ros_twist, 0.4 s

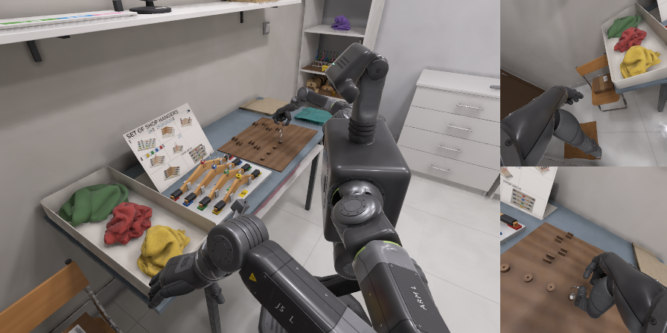R 264 -749 124, 9 21 -97, 91 -41 0, 7, tips 18 31 106, 18 63 108, 6 43 74, -10 40 66, -21 39 60. L 354 380 295, 0 0 -100, -100 0 0, 96, tips 15 12 123, 21 -106 124, 4 -106 125, -13 -107 122, -28 -104 102. Base. Camera 186 653 806, 15 -81 -57, -98 -18 0

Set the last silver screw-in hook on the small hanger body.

right_twist: {linear: {x: -0.010, y: -0.020, z: -0.004}, angular: {x: 0.01, y: -0.01, z: 0.04}}
right_gripper: {position: 0.007}
right_thumb: {thumb_x: 0.000, thumb_y: 0.000, thumb_z: 0.000}
right_index: {index_x: 0.000, index_y: 0.000, index_z: 0.000}
right_middle: {middle_x: 0.000, middle_y: 0.000, middle_z: 0.000}
right_ring: {ring_x: 0.000, ring_y: 0.000, ring_z: 0.000}
right_little: {little_x: 0.000, little_y: 0.000, little_z: 0.000}
left_twist: {linear: {x: 0.000, y: 0.000, z: 0.000}, angular: {x: 0.00, y: 0.00, z: 0.00}}
left_gripper: {position: 0.096}
left_thumb: {thumb_x: 0.000, thumb_y: 0.000, thumb_z: 0.000}
left_index: {index_x: 0.000, index_y: 0.000, index_z: 0.000}
left_middle: {middle_x: 0.000, middle_y: 0.000, middle_z: 0.000}
left_ring: {ring_x: 0.000, ring_y: 0.000, ring_z: 0.000}
left_little: {little_x: 0.000, little_y: 0.000, little_z: 0.000}
cmd_vel: {linear: {x: 0.000, y: 0.000}, angular: {z: 0.000}}
